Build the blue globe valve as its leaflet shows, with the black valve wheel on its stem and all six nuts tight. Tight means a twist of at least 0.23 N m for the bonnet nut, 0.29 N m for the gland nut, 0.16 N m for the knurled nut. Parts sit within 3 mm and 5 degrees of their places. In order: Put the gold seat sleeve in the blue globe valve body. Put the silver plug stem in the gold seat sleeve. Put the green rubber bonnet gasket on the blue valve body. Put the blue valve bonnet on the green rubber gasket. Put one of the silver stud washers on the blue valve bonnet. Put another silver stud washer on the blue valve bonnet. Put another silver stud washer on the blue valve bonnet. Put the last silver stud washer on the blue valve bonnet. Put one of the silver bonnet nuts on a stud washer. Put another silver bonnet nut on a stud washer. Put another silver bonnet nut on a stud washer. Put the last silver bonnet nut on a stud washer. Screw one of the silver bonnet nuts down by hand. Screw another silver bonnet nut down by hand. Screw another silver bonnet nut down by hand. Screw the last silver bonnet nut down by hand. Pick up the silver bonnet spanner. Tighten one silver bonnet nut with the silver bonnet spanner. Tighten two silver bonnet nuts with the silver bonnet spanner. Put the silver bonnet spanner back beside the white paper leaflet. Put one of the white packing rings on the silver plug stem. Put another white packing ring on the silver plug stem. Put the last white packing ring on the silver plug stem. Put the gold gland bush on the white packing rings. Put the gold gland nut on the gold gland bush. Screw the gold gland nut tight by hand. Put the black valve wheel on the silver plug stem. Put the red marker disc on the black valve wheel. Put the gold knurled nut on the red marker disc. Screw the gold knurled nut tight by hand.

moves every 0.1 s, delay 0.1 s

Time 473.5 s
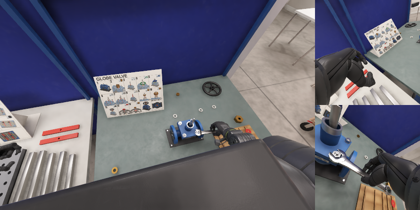C558 R579658304498600503501497600013t512526604i520550605m504551606r491536547l482535543e585603206 L369619266539592509489514402015t514480590i514441592m506464562r492466555l482467550e381544187 E487558

Rt503517494i498487495
Rt504518494m501487494
hold
hold
Rt503517494
hold
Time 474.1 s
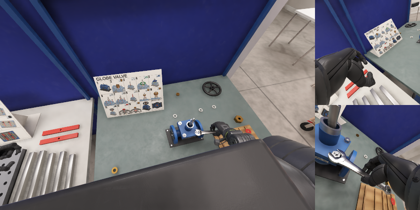C558 R579658304498600503503497600012t513526604i521550605m506552605r491536547l482535543e583603206 L369618266539592509488514402015t514480590i514441592m506464562r492466555l482467550e381544187 E487558

R500500496t503515495
R500500495500501500500
R500500495500502500500
R500500495
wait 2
R500500499500497501500
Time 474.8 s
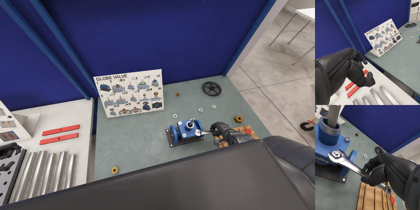C558 R579658303498600503504497600013t513526604i521550605m506552605r491536547l482535543e582603205 L369618266539592509488514402015t514480590i514441592m506464562r492466555l482467550e381544186 E487558

R500500501500494501500
R500500503500492500500
R500500504499492500500
R500499504498493500500
R500499504497495500500t503518495i497489496m499491495
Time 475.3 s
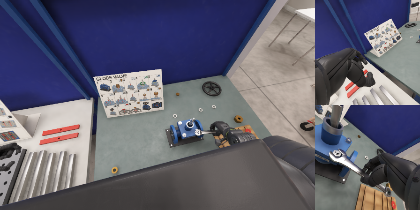C558 R579658305498600503497497600013t513524605i521549605m505549605r491536547l482535543e587602208 L369618266539592509488514402015t514480590i514441592m506464562r492466555l482467550e381544187 E487558

R502499502497497500500
R504500501
R507500499t502519494i498491496m500493497
R509500498t501518494m500494497
R511499498t501517495i498492497
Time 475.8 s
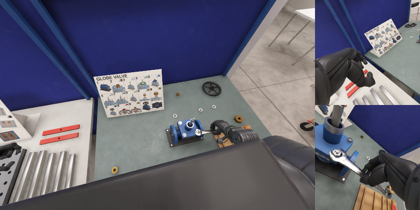C558 R580658306498600499492500600013t514523605i520548605m505548604r491536547l482535543e591601210 L369619266539592509489514402015t514480590i514441592m506464562r492466555l482467550e381544187 E487558

R512499499t501516495m499494497
R512498499
R510497498
R507497498t501517495
R504497499
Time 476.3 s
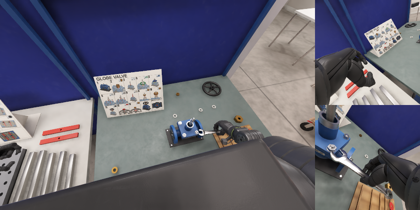C558 R585658305497600499492500600013t514523605i520549605m505549604r491536547l482535543e594598210 L369618266539592509488514402015t514480590i514441592m506464562r492466555l482467550e381544187 E487558

R503498500t501518495i498490496m500493497
hold
hold
Rt501517495
hold
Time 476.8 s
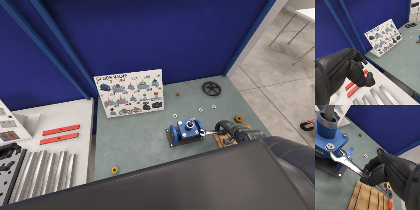C558 R586657305497600500492500600013t513523605i519549605m505549604r491536547l482535543e595597210 L369618266539592509488514402015t514480590i514441592m506464562r492466555l482467550e381544187 E487558

Rt501516495i499491496m500494497
Ri499492497
Rt501515496
Rt501516495
R501499500
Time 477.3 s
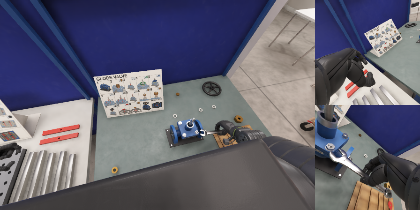C558 R586657305497600500492500600013t513523605i520549605m505549604r491536547l482535543e595597210 L369618266539592509489514402015t514480590i514441592m506464562r492466555l482467550e381544187 E487558

R503494503
R506489507
R507484515
R506482523499499500500t501517495i499491497m499493497
R501486533
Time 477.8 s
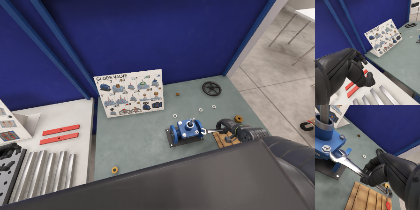C558 R587654307497600499492500600013t513523605i520549605m505549604r491536547l482535543e597597211 L369618266539592509489514402015t514480590i514441592m506464562r492466555l482467550e381544187 E487558

R495492539500498500500
R491496543
R489496543500498500500t501516495m500494497
R489496543i498492497
R490496543500499500500t501515496
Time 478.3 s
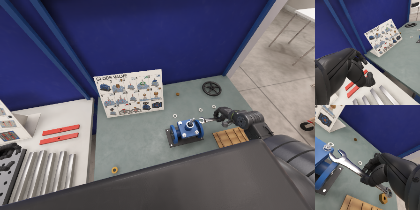C558 R585650323497600499490501599013t513523605i521549605m505549605r491536547l482535543e601602227 L369618266539592509488514402015t514480590i514441592m506464562r492466555l482467550e381544187 E487558

R490497543500499501500
R489497543m500494498
R488497543500498500500
R487497542
R484496541500498500500
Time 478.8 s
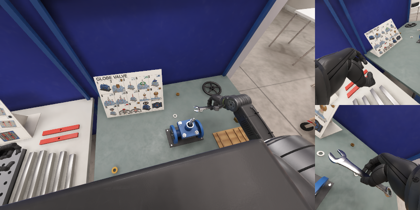C558 R580649342497600497488502599013t513523605i520549605m505550605r491536547l482535543e601606248 L369618266539592509488514402015t514480590i514441592m506464562r492466555l482467550e381544187 E487558

R480496538t501514496i498493497
R473497532t501513496m499494497
R467497526501499501500
R461498517501498501500t501514496
R458498509t502518495i499492497m500494497
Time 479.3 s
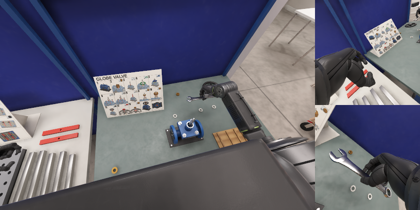C558 R570648358497600497486503599013t512523605i519549605m505549605r491536547l482535543e595609265 L369618266539592509488514402015t514480590i514441592m506464562r492466555l482467550e381544187 E487558

R456498500500498500500t502520493i499490496m500493496
R456498494t502521493m500492496
R456498491500498501500t502520493
R457499490
R457499489500498501500
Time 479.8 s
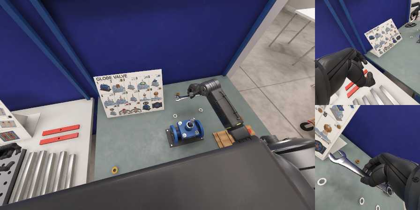C558 R551648359497600497483503599013t512524605i520549605m505549604r491536547l482535543e586613269 L369619266539592509488514402015t514480590i514441592m506464562r492466555l482467550e381544187 E487558

R457500489
R457500488
R458499488499499501500
R458499487499498501500t502519494m500492497
R458499486
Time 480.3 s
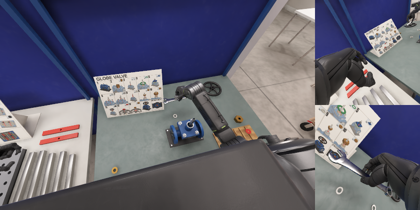C558 R532648355496600496481503598013t513524605i521549605m505549604r491536547l482535543e576618270 L369619266539592509489514402015t514480590i514441592m506464562r492466555l482467550e381544187 E487558

R459500484500498500500
R459500484t502518495i498491497
R459499483500498501500
R459499482499498501500t502516495i498492497m499493497
R460499481t502515496
